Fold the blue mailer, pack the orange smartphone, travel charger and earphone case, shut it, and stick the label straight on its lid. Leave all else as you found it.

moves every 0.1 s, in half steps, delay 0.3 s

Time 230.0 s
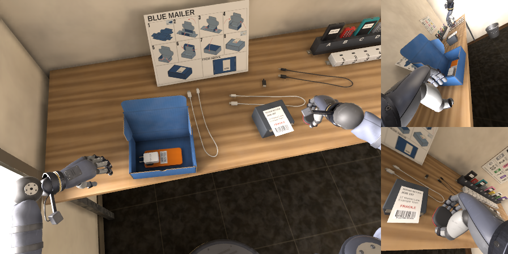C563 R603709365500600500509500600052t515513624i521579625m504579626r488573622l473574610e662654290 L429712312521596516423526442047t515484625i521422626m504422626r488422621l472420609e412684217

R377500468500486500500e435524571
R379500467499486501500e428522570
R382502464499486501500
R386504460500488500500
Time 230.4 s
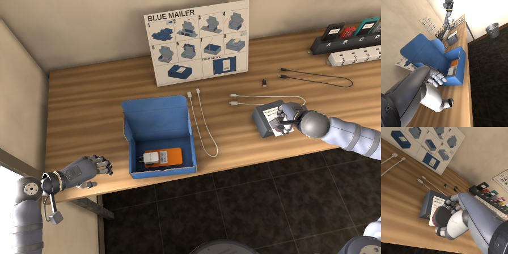C563 R576709358500600500497500600052t515512624i521579625m504579626r488573622l473574610e650659305 L429712312521596516423526442047t515484625i521422626m504422626r488422621l472420609e411684217

R389506457500490500500
R392508452500492500500
R398510449500492500500e402518542
R402512445500494500500e400516535
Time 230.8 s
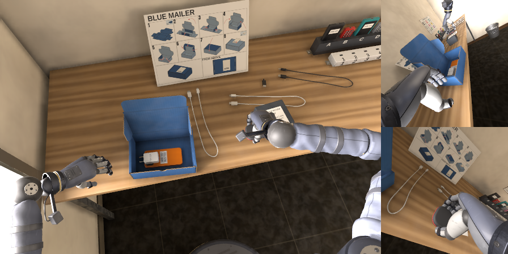C563 R550710350500600500488500599052t515512624i521579626m504579626r488573622l473574610e632665318 L429712312521596516423526442047t515484625i521422626m504422626r488422621l472420609e411684217

R403510443501494501500e398518527
R405512445e395520518
R405512450500496500500e394518511
R406510460e397514505
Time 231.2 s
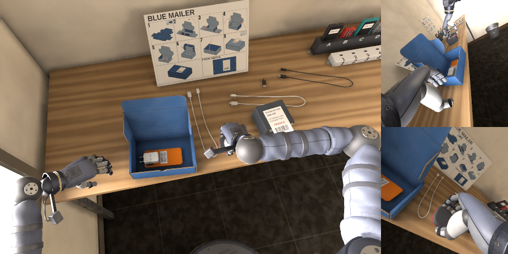C563 R528712339500600500483500598052t515512624i521579626m504579626r488573622l473574610e609669326 L429712312521596516423526442047t515484625i521422626m504422626r488422621l472420609e411684217

R407508470499498501500e401508498
R411504483
R417504494
R429504516
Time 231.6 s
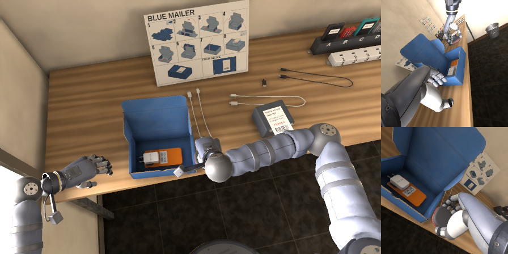C563 R507715329500600500480500598052t515512624i521579626m504579626r488573622l473574610e586672327 L429712312521596516423526442047t515484625i521422626m504422626r488422621l472420609e411684217

R441504537
R455502560
R466502569e479486498
R482500548501500501500
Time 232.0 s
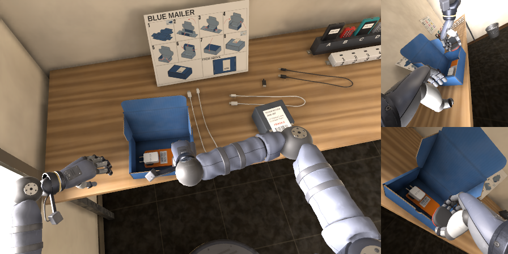C563 R489716330500600500480501598052t515512624i521579626m504579626r488573622l473574610e572673325 L429712312521596516423526442047t515484625i521422626m504422626r488422621l472420609e411684217

hold
hold
hold
R501500501
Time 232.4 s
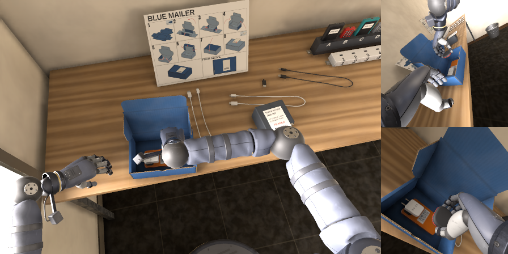C563 R483717341500600500480501598052t515512624i521579626m504579626r488573622l473574610e569671325 L429712312521596516423526442047t515484625i521422626m504422626r488422621l472420609e412684217

Rt502534492
R500522500
R503558497
R503578497
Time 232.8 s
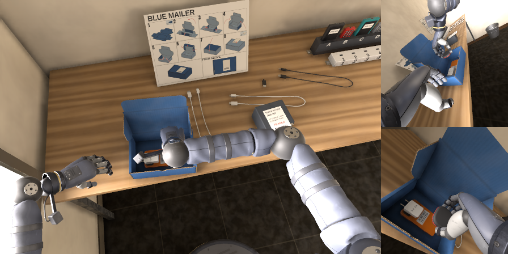C563 R483716341500600500480500598052t515512624i521579626m504579626r488573622l473574610e569671325 L429712312521596516423526442047t515484625i521422626m504422626r488422621l472420609e412684217

R503578500
R500564500e497524491
R500544500
R500524500
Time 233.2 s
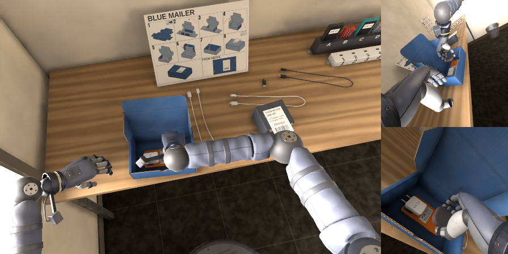C563 R483729341500600500480500598052t515512624i521579626m504579626r488573622l473574610e570678323 L429712312521596516423526442047t515484625i521422626m504422626r488422621l472420609e412684217

hold
R501502499500502500500
hold
hold
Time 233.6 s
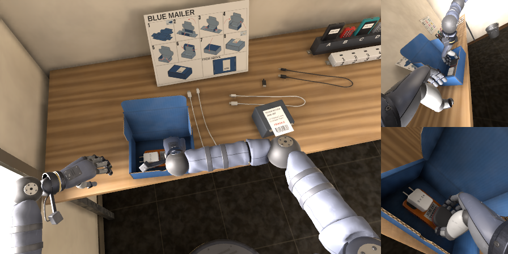C563 R483738341500600500480500598052t515512624i521579625m504579625r488573622l473574610e569681322 L429712312521596516423526442047t515484625i521422626m504422626r488422621l472420609e411684217

R500500500t501518498i499489499m500494499r500498500 Lt500508500i500492500m500493500r500492500l500492500
Rt501500500i500499500m500499500r500499500 Lt500516500i500484500m500484500r500484500l501488499
R500498500t500499500i500502500m500502500r500502500l500502500 Lt500523499i500477499m500477499r500481500l501484496
R500496500t500498500i500503500m500503500r500504500l500503500 Lt500521498i500480498m501480499r500483500l500486495
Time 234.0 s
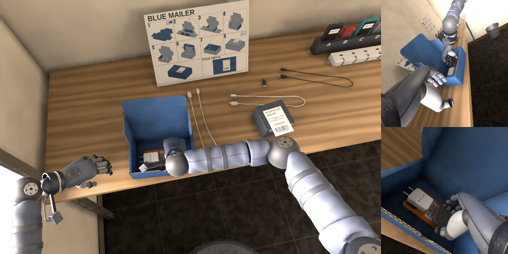C563 R483738341500600500481500598052t515512625i521579626m504579626r488573622l473574610e569681322 L429712312521596516423526442050t515486625i521420626m504420626r488420621l472417609e411684217

R499484499t499498500i500504500m500504500r500505500l500505500 Ll500490495
R496470496t500493499i500507500m500507500r500512500l500511500 L507496504503496497500m500495500r500493500l499493497
R492442491t500493500i500508500m500508500r500513500l500512500 L539476526520482489500r500496500
R489418486500498500500t500496500i500505500m500505500 L574456548536464479500
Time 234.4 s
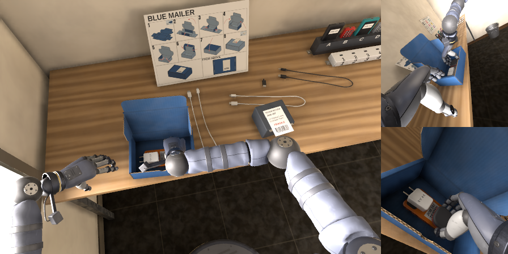C563 R483736341500600500481500598058t515509625i521583626m504582626r488577622l473577610e569680322 L429712312521596516423526442096t515511623i521394624m504395625r487397622l472399604e411684217

R492410483500494500500e491456511 L592446558543456475500
R499420482500488500500t500501500l500503499e501456513 L592446558544456474500
R509448483499480499500 L576454549537464478500
R519476485499474499500t500501500 L559466538529474481500
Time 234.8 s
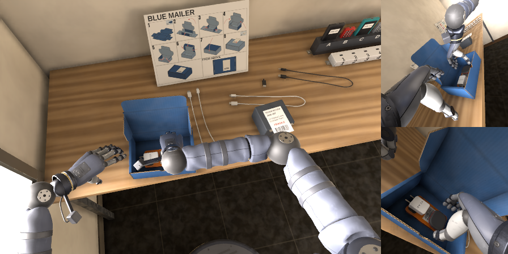C563 R481721338500600500479500598072t515503624i521590626m504589626r487589622l472589609e568673324 L442704322526587541441548435096t515513623i521394624m504394625r487393622l472397603e413689211

R521488485499470499500 L550472532524476485500e507512507
R523490483500468500500 L552474531524478485500e524536516
R531492481500460500500 L557468533527478485500e569590531
R540494478499452499500 L559470538527476485500e612624541
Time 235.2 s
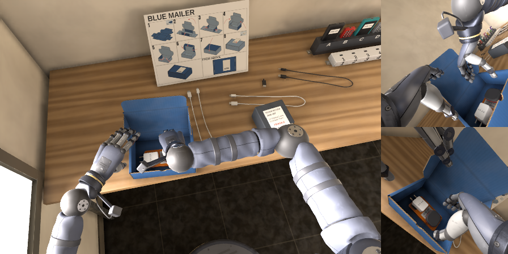C563 R484713334500600500461501592071t515504624i521590626m504589626r487589622l472592608e574669326 L456695332525571565465570437096t515512623i521394624m504394625r487393622l472397603e416694211

R546494475499444499500 L552470539526474486500e631616546
R553494471499436499500 L543474539524476488500e632590545
R554498475499430499500 L533480535519480490500e614562540
R553506488497428497500 L521488527514488495500e573532530
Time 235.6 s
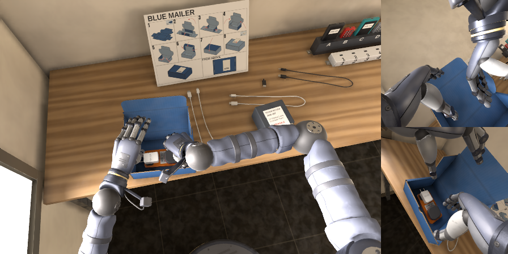C563 R492711329501600500431501573071t515504624i521590626m504589626r488589622l472592608e588668329 L468687340520554582484584449096t515512623i521394624m504394625r487393622l472397603e437716219

R548516506497428497500 L509494524510494499500e539514520
R542524526497428497500 L504496521507496499500e524506519
R533536535497436500500 L502496520507496499500e518502516
R524552530497454500500 L504496521507496499500
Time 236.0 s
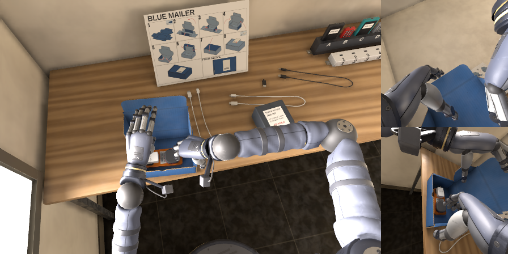C563 R504712327503600501404503527071t515504624i521590626m504589626r488589622l472592608e606666328 L473684347514543589493590457096t515512623i521394624m504394625r487393622l472397603e454724226

R517568520499472499500 L504496521508496500500
R508578509500488500500 L502496520
R504578501 L502496520506498500500
R503568500 L502494520507496499500
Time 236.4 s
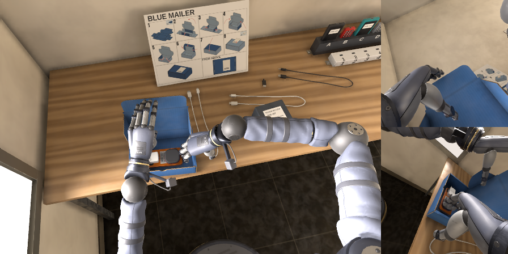C563 R510723333504600500400504491071t515504624i521590626m504589626r488589622l472592608e610669326 L474683352511538592495593462096t515512623i521394624m504394625r487393622l472397603e458725229

R503556500 L504496518507496499500
R503546500 L502496520507496499500
R503534500 L504496521507498499500
R506522500l500499500 L502496520507498499500
